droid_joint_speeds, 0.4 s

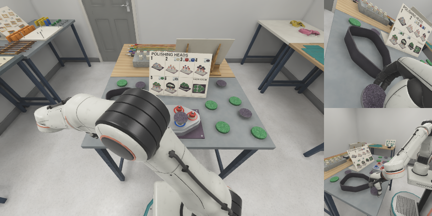R joints -64 32 90 -63 84 94, 440 463 70, 0 0 -100, 79 -62 0, 69, tips 22 21 177, 34 112 178, 9 111 177, -14 58 85, -30 58 77. Torso joints 528. Base. Camera 19 157 712, 66 -2 -75, -3 -100 0

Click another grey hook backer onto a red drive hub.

[0.24, -0.54, 0.61, -0.01, -0.26, -0.06, 0.60, 0.000, 0.000, 0.000, 0.000, 0.000, 0.000, 0.000, 0.000, 0.000, -0.003, 0.002, -0.008, -0.001, 0.003, -0.008, 0.000, 0.000, 0.000, 0.000]
